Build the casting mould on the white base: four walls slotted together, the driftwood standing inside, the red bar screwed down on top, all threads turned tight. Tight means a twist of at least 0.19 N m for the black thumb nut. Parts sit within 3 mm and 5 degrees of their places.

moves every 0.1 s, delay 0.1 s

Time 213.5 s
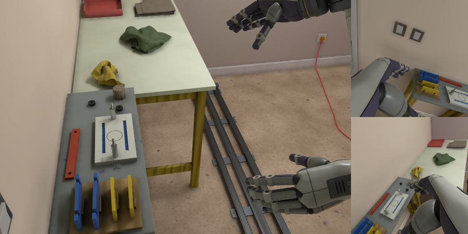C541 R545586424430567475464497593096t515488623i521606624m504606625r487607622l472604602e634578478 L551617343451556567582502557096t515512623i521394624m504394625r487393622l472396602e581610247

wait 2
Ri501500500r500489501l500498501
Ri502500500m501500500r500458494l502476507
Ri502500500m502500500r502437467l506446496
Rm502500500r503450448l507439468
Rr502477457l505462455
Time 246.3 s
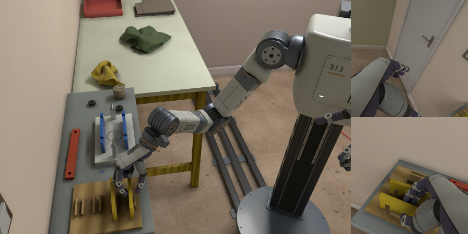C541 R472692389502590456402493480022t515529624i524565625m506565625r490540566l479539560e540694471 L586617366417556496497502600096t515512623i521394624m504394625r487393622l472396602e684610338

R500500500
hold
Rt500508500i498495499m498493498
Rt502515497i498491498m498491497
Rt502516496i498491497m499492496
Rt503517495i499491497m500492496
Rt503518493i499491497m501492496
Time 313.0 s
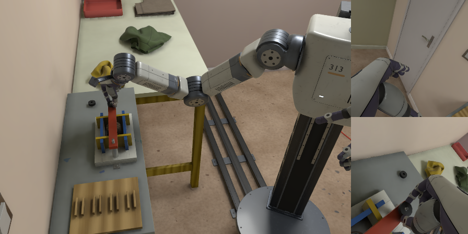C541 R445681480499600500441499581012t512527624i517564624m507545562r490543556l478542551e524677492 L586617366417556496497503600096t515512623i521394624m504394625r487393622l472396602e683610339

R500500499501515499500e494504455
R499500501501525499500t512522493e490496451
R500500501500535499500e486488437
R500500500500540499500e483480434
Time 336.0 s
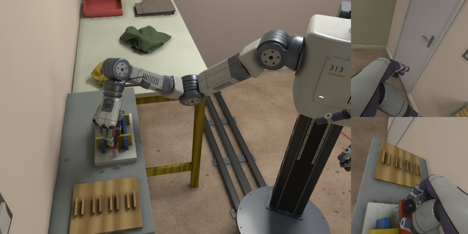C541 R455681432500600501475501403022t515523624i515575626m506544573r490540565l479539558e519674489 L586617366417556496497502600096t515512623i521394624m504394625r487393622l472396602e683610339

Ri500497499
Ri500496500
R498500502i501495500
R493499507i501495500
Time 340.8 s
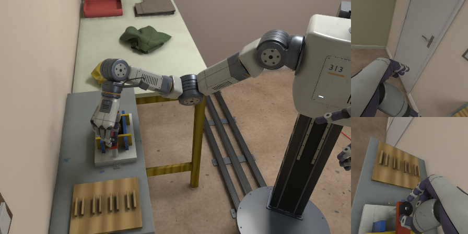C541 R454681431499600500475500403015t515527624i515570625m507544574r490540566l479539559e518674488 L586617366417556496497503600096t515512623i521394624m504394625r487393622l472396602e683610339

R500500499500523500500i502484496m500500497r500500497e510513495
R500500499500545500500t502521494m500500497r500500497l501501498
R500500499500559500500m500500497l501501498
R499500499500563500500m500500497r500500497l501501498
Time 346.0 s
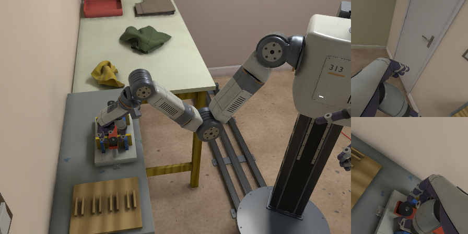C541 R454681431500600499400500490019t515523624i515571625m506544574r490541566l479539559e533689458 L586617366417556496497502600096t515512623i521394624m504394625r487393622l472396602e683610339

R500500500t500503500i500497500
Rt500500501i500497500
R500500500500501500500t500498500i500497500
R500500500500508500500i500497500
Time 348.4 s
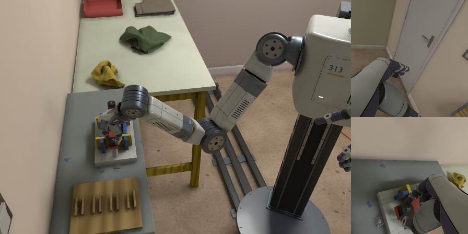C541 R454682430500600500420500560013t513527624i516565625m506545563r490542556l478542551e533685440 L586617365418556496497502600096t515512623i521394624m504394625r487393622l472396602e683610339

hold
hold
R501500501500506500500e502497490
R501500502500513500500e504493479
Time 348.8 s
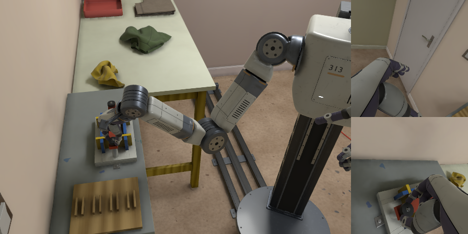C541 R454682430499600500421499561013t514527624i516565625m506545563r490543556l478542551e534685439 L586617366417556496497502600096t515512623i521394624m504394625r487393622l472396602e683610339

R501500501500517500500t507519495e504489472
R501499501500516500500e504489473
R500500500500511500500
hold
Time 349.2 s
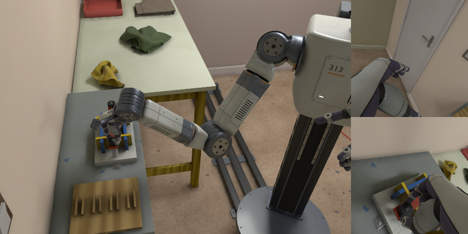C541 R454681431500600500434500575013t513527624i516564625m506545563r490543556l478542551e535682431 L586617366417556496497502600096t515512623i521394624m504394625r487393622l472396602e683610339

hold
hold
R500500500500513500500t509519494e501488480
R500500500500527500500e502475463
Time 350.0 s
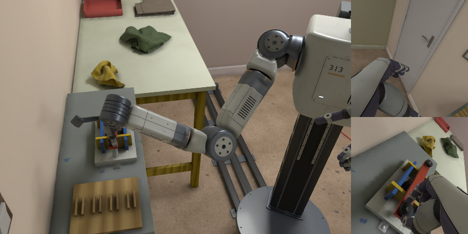C541 R454682431500600500475500597012t512527624i517564625m506545563r490543556l478542551e535670416 L586617366417556496497502600096t515512623i521394624m504394625r487393622l472396602e683610339

R501499500500523500500t512520494i501484494
hold
R500500500500499500500
Rt515520494i501484495
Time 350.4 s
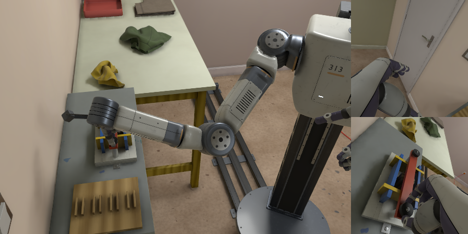C541 R454682431500600500500500600012t510527623i516564625m506545563r490543556l478542551e533661410 L586617366417556496497503600096t515512623i521394624m504394625r487393622l472396602e683610339

hold
hold
hold
R500499500500508500500e497491496
R501499500500514500500e494482493
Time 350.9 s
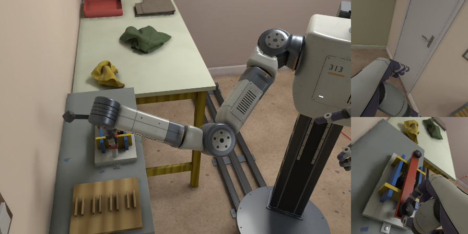C541 R454682431500600500496500600013t511527624i516564625m506545563r490543556l478542551e533661410 L586617366417556496497503600096t515512623i521394624m504394625r487393622l472396602e683610339

R500500500500518500500e492476491
R500500500500517500500e492477493
R500499500500512500500
hold
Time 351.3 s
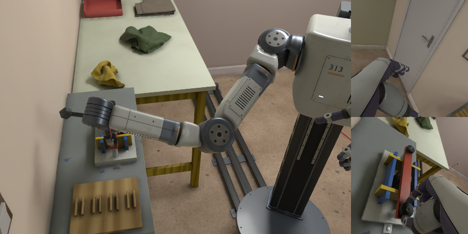C541 R454682431500600500515500599013t511527624i516564625m506545563r490543556l478542551e531654407 L586617366417556496497502600096t515512623i521394624m504394625r487393622l472396602e683610339

hold
hold
Rt512515496i501488496
Rt504505499i500496499e500496498
Rt500499500i500501500
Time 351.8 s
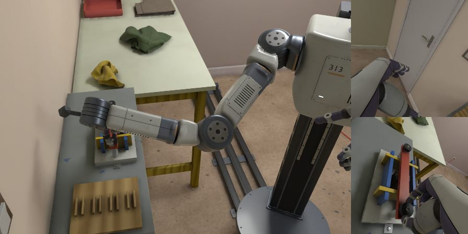C541 R454681431500600500519500598013t510527624i516564625m506545563r490543556l478542551e530653407 L586617366417556496497503600096t515512623i521394624m504394625r487393622l472396602e683610339

Rt501497500i500503500
Rt501495500i500505500
Rt503495500i499506500m500499505r500498503l501498503
Rt504497500m500498507r500497504l501497504
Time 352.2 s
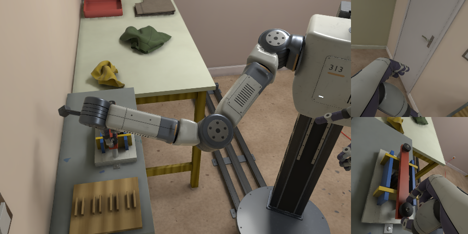C541 R454681431500600500520500598020t510522624i516569625m506545563r490543556l478542551e530652406 L586617366417556496497503600096t515512623i521394624m504394625r487393622l472396602e683610339

Rt504500501m500498508r500498507l500499503
Rm500500506l500499502e501497498
Rm500501504r500500504l501498503
Rl501498503e502493495
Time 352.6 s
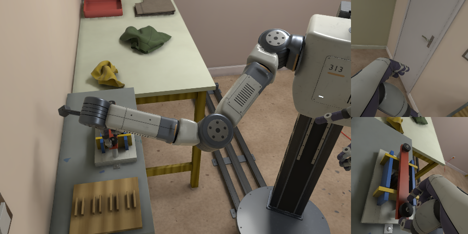C541 R454681431500600500520500598022t514521624i515573625m506543572r490540563l478540555e530652406 L586617366417556496497503600096t515512623i521394624m504394625r487393622l472396602e683610339

Rr500500502
Rm500500501l500500502
R500500500r500500501
Rl500501501
Rl500501501
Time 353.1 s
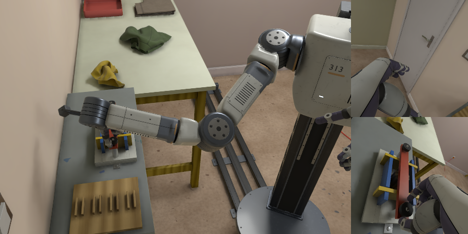C541 R454681431500600500520500598022t514521624i515573625m506543574r490540566l479538559e531650405 L586617366417556496497502600096t515512623i521394624m504394625r487393622l472396602e683610339

R500494500t501493500i500507500
R500485500
R503474501500498501500t500494500i500505500
R508465501499494502500
R515464502499489503500
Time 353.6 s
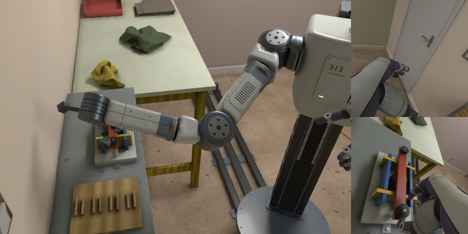C541 R454676431500600500519500598031t515515625i515579625m506543574r490540566l478539559e530648404 L586617366417556496497502600096t515512623i521394624m504394625r487393622l472396602e683610339

R520469503499485505500
R523476504499483506500
R524479504499481506500
R524480504499481506500
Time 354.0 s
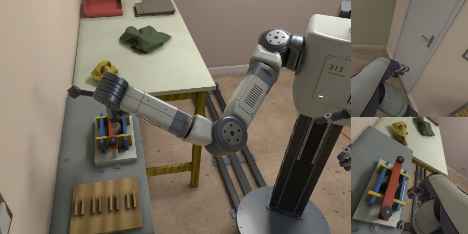C541 R461664432494600498502503600032t515514625i515579625m506543574r490540566l478539559e539649399 L586617366417556496497502600096t515512623i521394624m504394625r487393622l472396602e683610339

R525481505499481506500
R525480505499481506500e523514495
R525480505499481506500e517519501
R522482504499482506500e511521506
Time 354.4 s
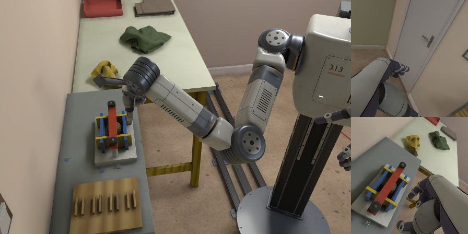C541 R470656434487599493476504597032t515514625i515579625m506543574r490540566l478539559e550653395 L586617366417556496497502600096t515512623i521394624m504394625r487393622l472396602e683610339

R518485504499485505500e505519509
R513489502500489503500e501514508
Re499508505
R502498500
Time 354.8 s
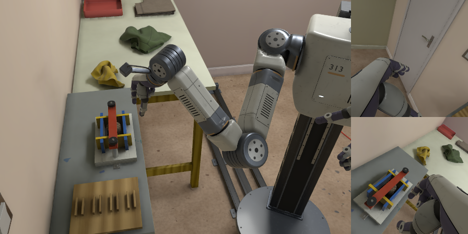C541 R477650435482598489456502590032t515514625i515579625m506543574r490540566l478539559e552660398 L586617366417556496497503600096t515512623i521394624m504394625r487393622l472396602e683610339

R500500500500500500500
hold
hold
hold
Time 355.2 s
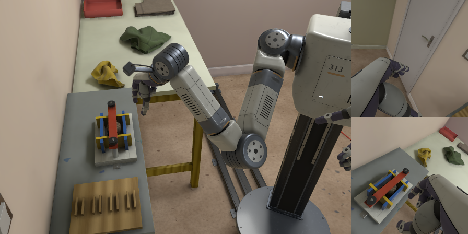C541 R477650435482598489455502589032t515514625i515579625m506543574r490540566l478539559e552661398 L586617366417556496497502600096t515512623i521394624m504394625r487393622l472396602e683610339

hold
hold
hold
hold
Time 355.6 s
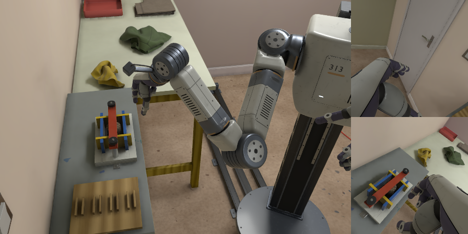C541 R477650435482598489455502589032t515514625i515579625m506543574r490540566l478539559e552661398 L586617366417556496497502600096t515512623i521394624m504394625r487393622l472396602e683610339

hold
hold
hold
hold
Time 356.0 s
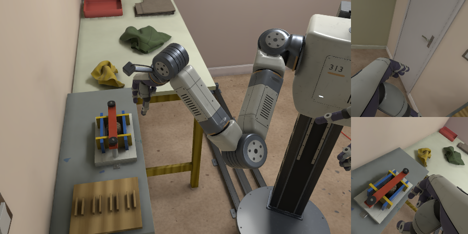C541 R477650435482598489455502589032t515514625i515579625m506543574r490540566l478539559e552661398 L586617366417556496497503600096t515512623i521394624m504394625r487393622l472396602e683610339

done
